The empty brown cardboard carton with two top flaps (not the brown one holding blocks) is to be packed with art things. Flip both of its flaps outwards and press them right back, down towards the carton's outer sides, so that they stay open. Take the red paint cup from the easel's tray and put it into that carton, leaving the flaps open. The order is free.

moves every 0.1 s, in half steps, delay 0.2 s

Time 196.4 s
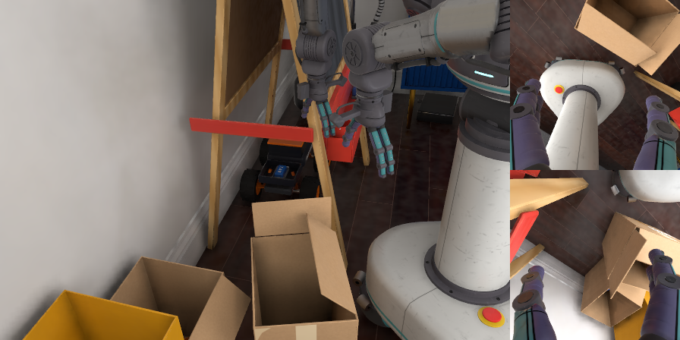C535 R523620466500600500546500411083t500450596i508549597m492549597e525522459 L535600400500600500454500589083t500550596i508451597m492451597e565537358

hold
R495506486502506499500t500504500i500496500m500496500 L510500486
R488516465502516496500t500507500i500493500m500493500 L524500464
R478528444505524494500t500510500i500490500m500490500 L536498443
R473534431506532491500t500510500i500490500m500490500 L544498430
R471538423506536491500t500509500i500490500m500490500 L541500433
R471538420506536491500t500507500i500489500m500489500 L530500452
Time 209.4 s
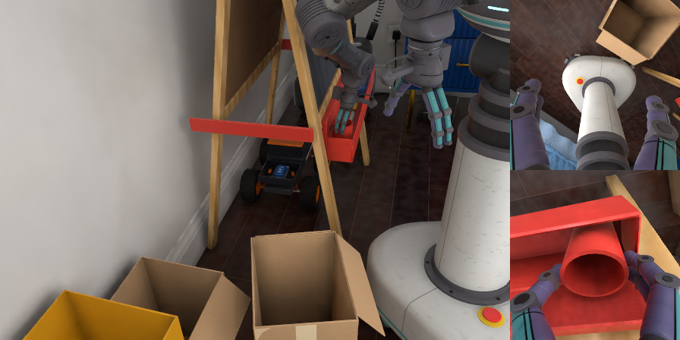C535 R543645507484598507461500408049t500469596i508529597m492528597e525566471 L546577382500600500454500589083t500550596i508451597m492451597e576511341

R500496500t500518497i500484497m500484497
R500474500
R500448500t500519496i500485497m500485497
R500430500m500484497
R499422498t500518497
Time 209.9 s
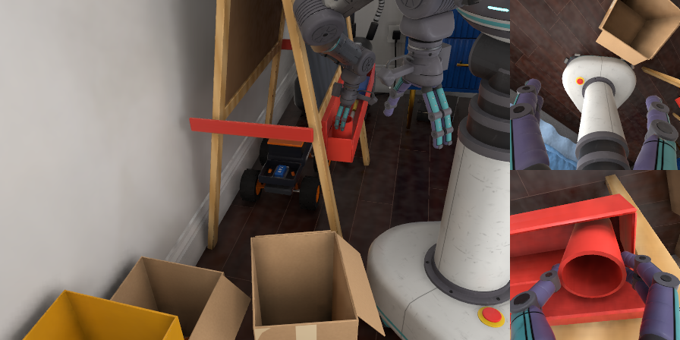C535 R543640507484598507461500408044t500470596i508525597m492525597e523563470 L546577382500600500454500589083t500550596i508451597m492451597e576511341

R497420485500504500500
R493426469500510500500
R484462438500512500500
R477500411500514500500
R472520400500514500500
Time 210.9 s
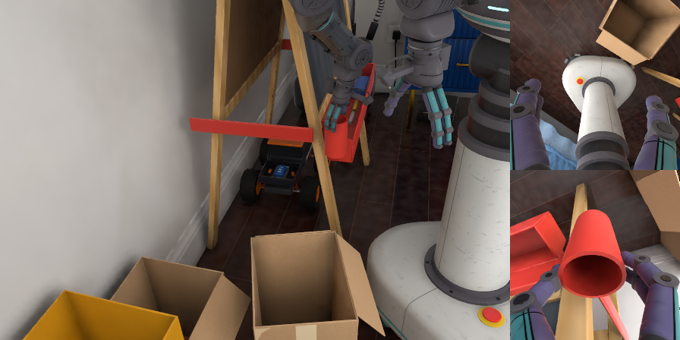C535 R533629473485598510444500417044t500470596i508525597m492525597e518542442 L546577382500600500454500589083t500550596i508451597m492451597e576511341

R456528402500514500500
R456528402500514500500
R456528402500516500500
R457530403500516500500
R460538408498514501500
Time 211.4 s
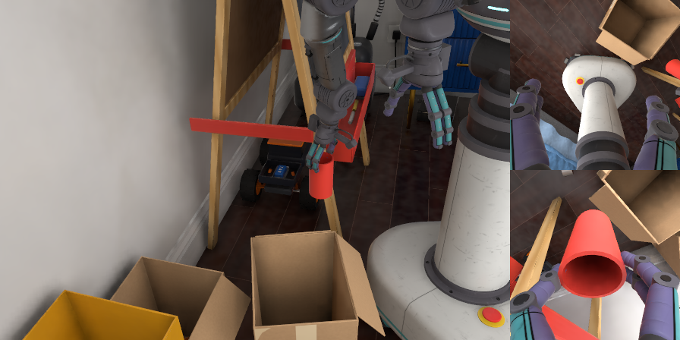C535 R521637446487598513433500426044t500470596i508525597m492525597e525540427 L546577382500600500454500589083t500550596i508451597m492451597e576511341

R464548418497512500500
R477566443499508498500
R487582470
R494588487
R498584497
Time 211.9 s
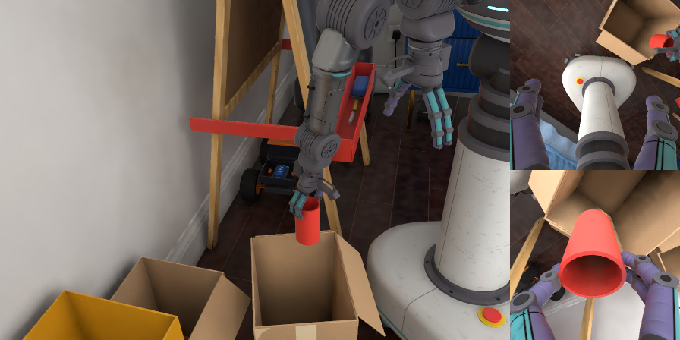C535 R514653428489599513426501432044t500470596i508525597m492525597e534557424 L546577382500600500454500589083t500550596i508451597m492451597e576511341

R497566500
R499544498
R499520498
hold
R499500498
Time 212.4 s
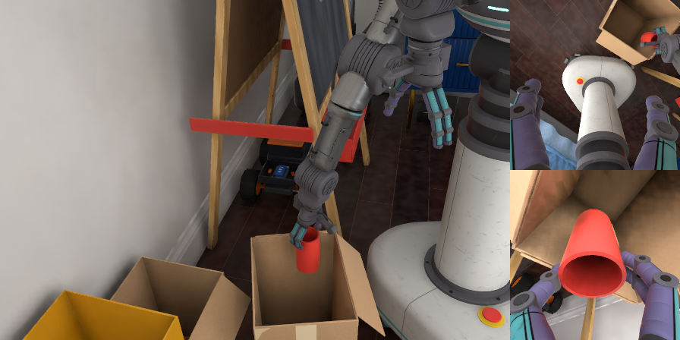C535 R514668428489599513426501432044t500470596i508525597m492525597e542577435 L546577382500600500454500589083t500550596i508451597m492451597e576511341

hold
hold
R500500500
R500508500e502510503 L501508502e498506501
R500522500e501524502 L501522502e498522501
R500536500e502540503 L500538500e500538500
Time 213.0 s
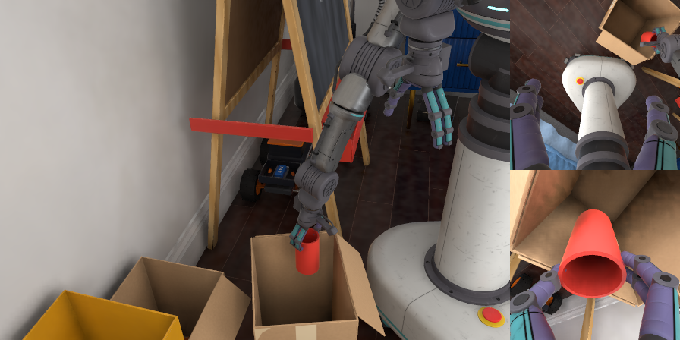C535 R513668427489599513426500432044t500470596i508525597m492525597e543578436 L546577382500600500454500589083t500550596i508451597m492451597e576512341

R500548500e517568532 L500548500e497546500
R499552498e518572536 L500550500e498546501
R500548500e509556516 L500546500e500544500
R499548498e502546503 L500546500e500546500
R499548498e501546502 L500546500e500546500
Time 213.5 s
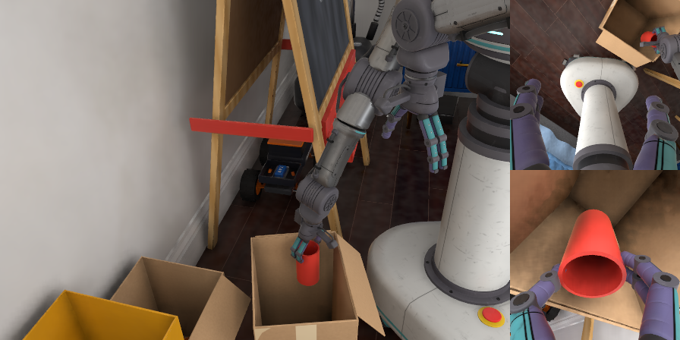C535 R514679427488599513426500432044t500470596i508525597m492525597e545593441 L547589382500600500454500589083t500550596i508451597m492451597e576523342

R499546498e500544500 L500544500e500544500
R497542500e497540495 L500540500e502542499
R499534498e481512462 L500532500e503540498
R500520500e481498462 L500518500e503526498
Re492498486
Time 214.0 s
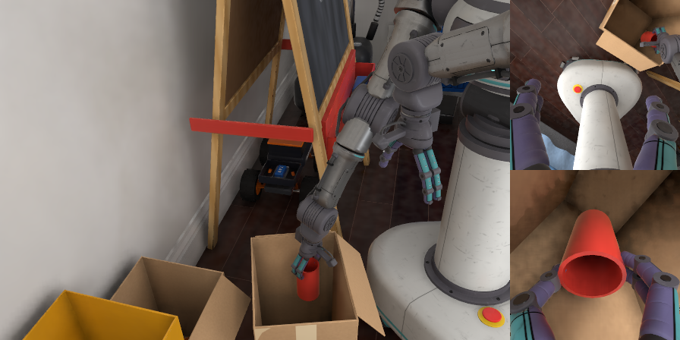C535 R513692427488598513426500432044t500470596i508525597m492525597e544603438 L546601382500600500454500589083t500550596i508451597m492451597e576535341

hold
hold
hold
hold
Rt500509499i500493499m500492499
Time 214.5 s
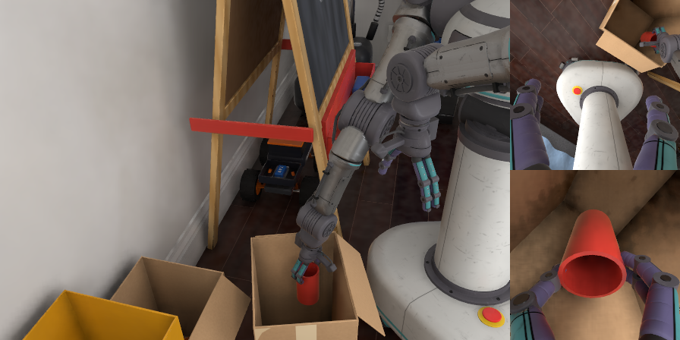C535 R513693427489598513426500432044t500469596i508525597m492525597e543603436 L546602382500600500454500589083t500550596i508451597m492451597e576536341

Rt500499500i500499500m500499500
Ri500501500m500501500
hold
Rt500501500i500501500m500501500
Rt500499500i500501500m500501500
Rt500496500i500505500m500505500
Rt500492500i500510500m500511500
Rt500494500m500509500
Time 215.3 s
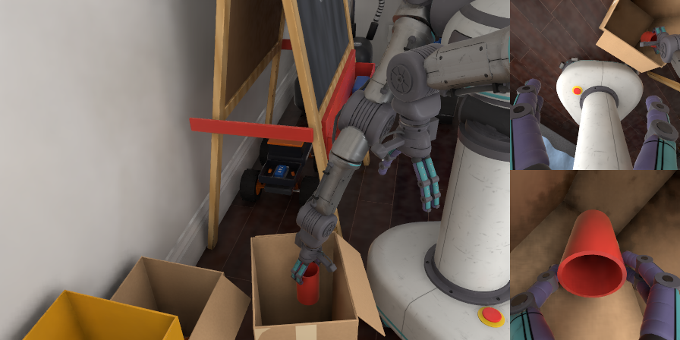C535 R513693427489598513426500432049t500467596i508527597m492527597e543603436 L546602382500600500454500589083t500550596i508451597m492451597e576536341

Rt500498500
Rt500501500
Rt500502500
R500490500
R500472500
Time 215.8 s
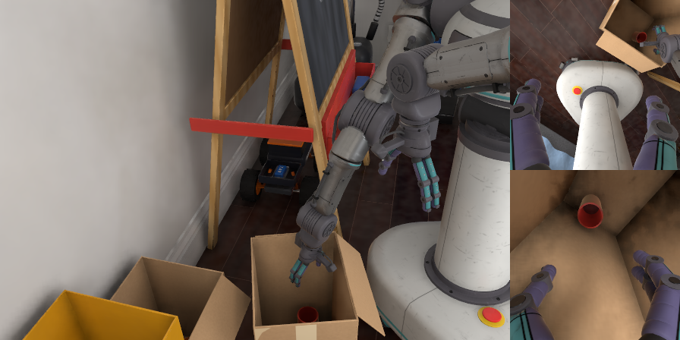C535 R513693427489598513426500432064t500462596i508537597m492536597e543603436 L546602382500600500454500589083t500550596i508451597m492451597e576536341

R499450498
R500434500
R501422502
R503414500
R504410502
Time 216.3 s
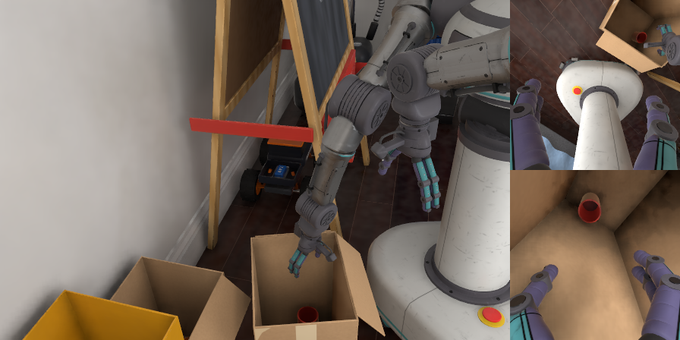C535 R513681427488599513426500432063t500463596i508537597m492537597e534584424 L546602382500600500454500589083t500550596i508451597m492451597e576536341

R509408506
R520410511
R534414518
R543420523
R547430526
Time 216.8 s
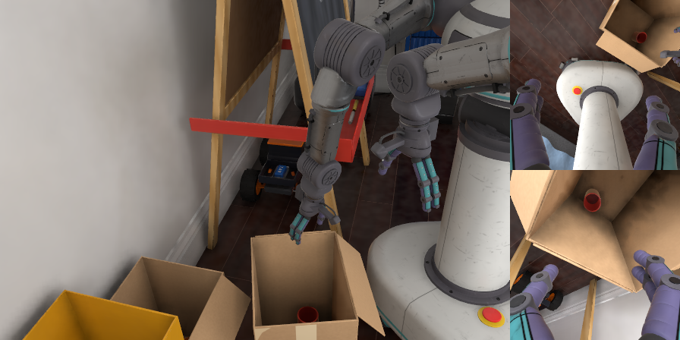C535 R516657429488599513427500432063t500463596i508537597m492537597e531558420 L546602382500600500454500589083t500550596i508451597m492451597e576536341

R542444525
R530462518
R517478510
hold
R503498500
